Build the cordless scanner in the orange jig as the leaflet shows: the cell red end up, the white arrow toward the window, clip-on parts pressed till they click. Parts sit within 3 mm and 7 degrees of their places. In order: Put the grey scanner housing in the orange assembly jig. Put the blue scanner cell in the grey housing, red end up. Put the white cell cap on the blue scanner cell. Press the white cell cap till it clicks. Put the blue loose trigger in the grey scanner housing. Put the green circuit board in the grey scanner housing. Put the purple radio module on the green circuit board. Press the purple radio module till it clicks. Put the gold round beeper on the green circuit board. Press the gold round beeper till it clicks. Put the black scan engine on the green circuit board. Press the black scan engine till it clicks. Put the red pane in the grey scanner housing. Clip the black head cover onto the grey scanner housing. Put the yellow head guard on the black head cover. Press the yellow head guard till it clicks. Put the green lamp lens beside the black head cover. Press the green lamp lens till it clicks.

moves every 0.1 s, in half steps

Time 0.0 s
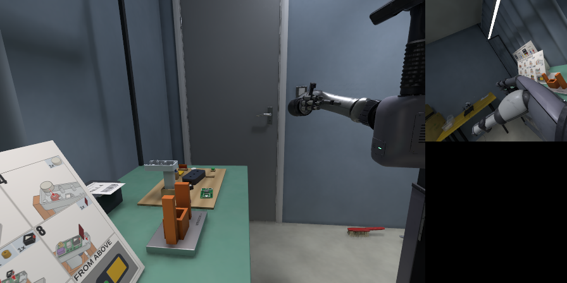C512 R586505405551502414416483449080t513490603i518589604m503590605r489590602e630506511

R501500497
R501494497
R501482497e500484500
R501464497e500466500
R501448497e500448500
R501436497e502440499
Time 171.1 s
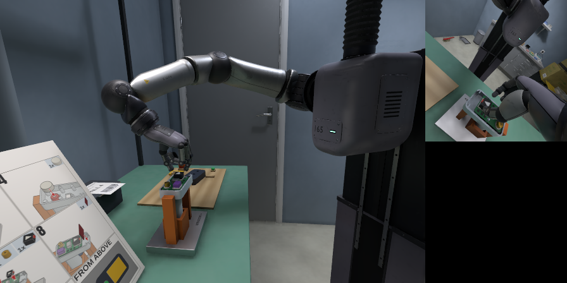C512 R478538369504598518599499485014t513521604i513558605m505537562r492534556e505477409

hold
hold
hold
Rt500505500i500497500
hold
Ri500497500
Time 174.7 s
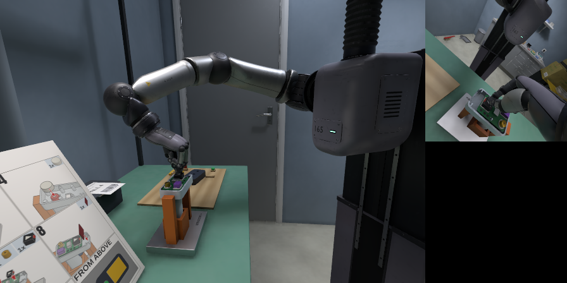C512 R478540369503598518599500484000t508541603i515540604m505538553r492536547e505478409

hold
Rt508520489i503483489
Ri503487491
Rt507516491i502488492
R503498498t506505497i500498498m500500502r500499502
R503492498t505489503i498513504m500499504r500498506
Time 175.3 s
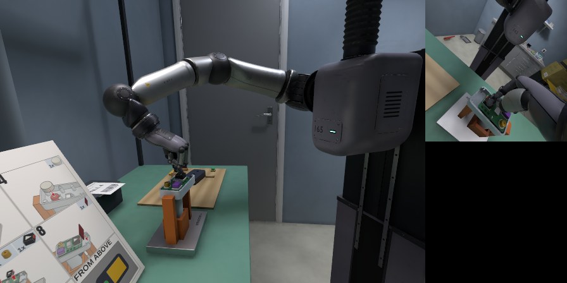C512 R478541369503598519599500485000t509546600i517533601m505539553r492535548e504478409

R503488498t504479504i497521505m500498506r500499506
R502482499i497519504m500499505r500500506
R503472501i498517504m500500505r500500504
R502462499i498508502m500500504
R502458499t501497501
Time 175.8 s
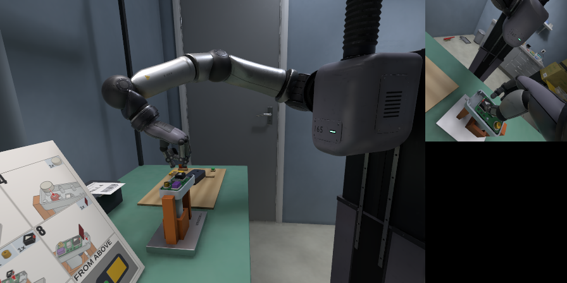C512 R478536369503598518599500485007t512526604i513554606m505537561r492534556e505476410

R503464498
R503476498
hold
hold
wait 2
Rt500498500i500503500m500500502
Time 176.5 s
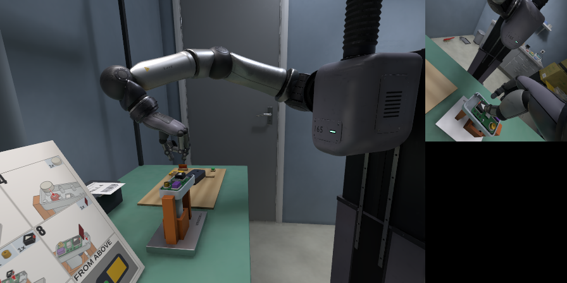C512 R478532369503598518599500485008t512525605i513554606m505537562r492534556e506474410

Rt500489502i500513502m499500513
Rt500477501i503524501m498515532
Rt500470499i506526499m499541539
R503498501t501475497i505522497m500551528
Ri504513497m502537510
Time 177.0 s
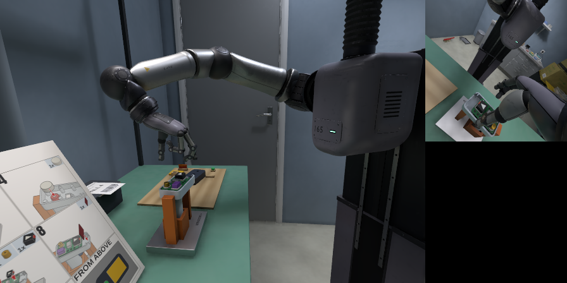C512 R478532369503598518599500485069t512496605i518584606m504572605r492534556e506474410

Rm502518500
hold
Rt500501500i501498500m500499499
R502492503500498500500t500510501i501490501m500489500
R501484509502494499500t500515501i500486501m500488500
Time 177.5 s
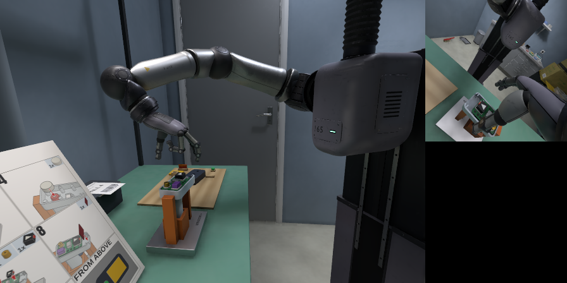C512 R478532369503598518599500485079t513493604i520585605m505585605r492534556e506474410

R501484531503486501500t500514500i500487500m500487500
R499492558504474500500t500512500i500489500m500488500
R498504582506464501500t499514500i500489500m500488500
R498510599507458500500t500515500i500488500m500488500
R498512604507456500500t500513500i500488500m500488500
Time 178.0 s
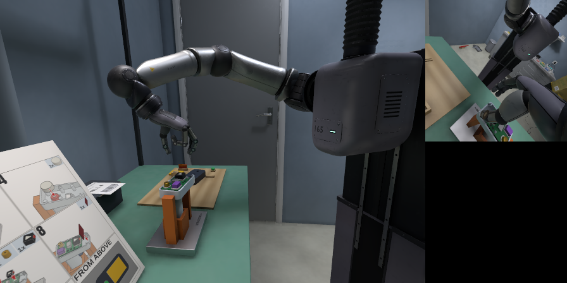C512 R477531384498598522600500507032t513518605i520563605m505563605r492534556e507471419

R497514606507454500500t500501500i500497500m500497500
R497514606508454502500t500507498i500495499m500496499r500500499
R497514606508454502500t500503500i500496500m500495500r500499500e521474551
R499514605509454503500m500496500r500499500e526470548
R499514605509454503500t500501500i500499500m500499500r499500500e532462541
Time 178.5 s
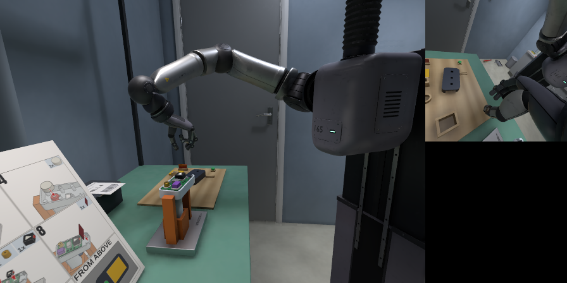C512 R476534405490596525593500537019t513524604i520556605m505556605r492533556e510467428

R499514605508454505500t501513496i499493498m500494498r500501498e535466547
R497512606507454503500t500502500i500498500m500499500r500501500
R499514608507454503500t501508498i499495499m500496499r500500499
R499514608508454505500t499494502i501503501m500502501r500500501
R497514606506454506500
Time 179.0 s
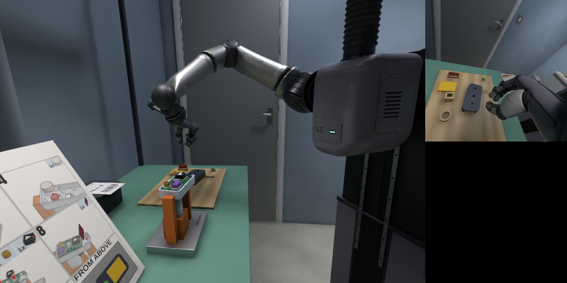C512 R474538429479595524574500567008t513530603i519551605m505553604r491534555e518462441

R497514606506454506500
R497514606504454507500i500501500
R499514608504454507500
R499516608504454507500
R496522608504454507500
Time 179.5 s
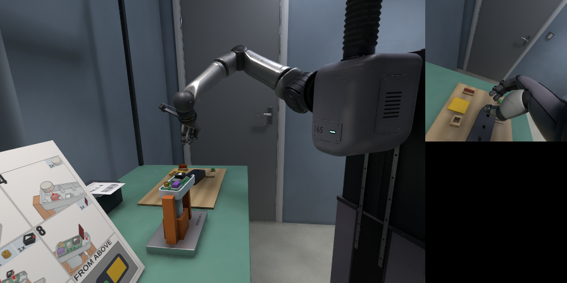C512 R473541452467593517547501588017t512525605i520554605m505555605r492534555e530464458

R493540603504454507500
R488562599503458508500
R485584579502466506500
R482596557503478505500
R485586531502488503500
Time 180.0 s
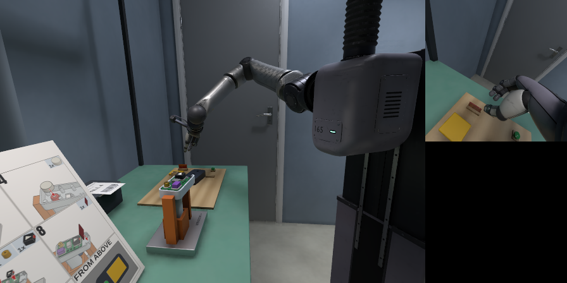C512 R470555471459591507520501598017t512525605i520554605m505555605r492534555e539472470

R488566515
R493538504
hold
hold
hold
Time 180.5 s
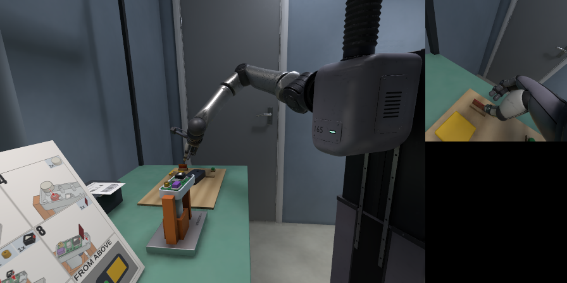C512 R468564473458591507518501598017t512525605i520554605m505555605r492534555e535477470

hold
hold
hold
hold
hold
R499498498
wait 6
R499504498
R496514500
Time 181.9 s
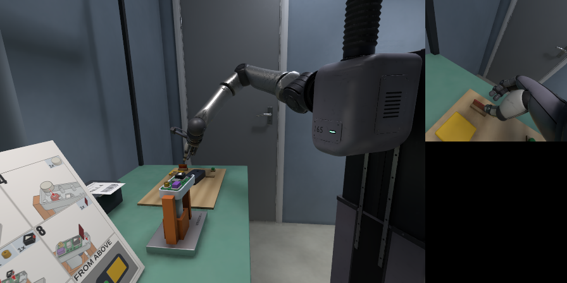C512 R468564473458591507518501598017t512525605i520554605m505555605r492534555e535477469

R489526502
R485536503502500499500
R484534501
R488526500
R494514499
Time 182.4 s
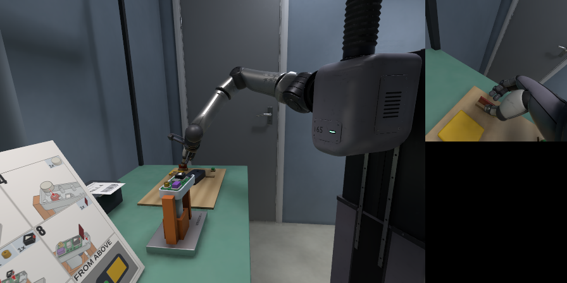C512 R465571474459591508518500598017t512525605i520554605m505555605r492534555e529480467

hold
hold
hold
Rt500505500i500496500m500496500
hold
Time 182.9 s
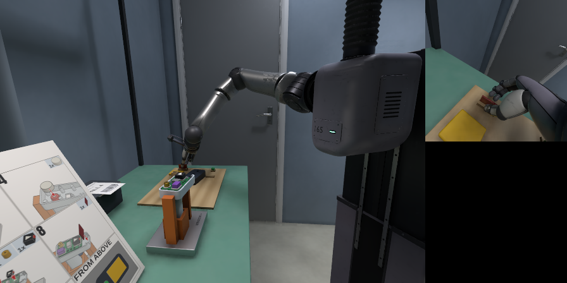C512 R465572474459591508518500598013t512527605i520552605m505553605r492534555e529481466

Rt500505500i500495500m500495500
Rt500505500i500495500m500495500
Rt500505500i500495500m500495500
Rt500505500i500495500m500495500
Rt500505500i500495500m500495500
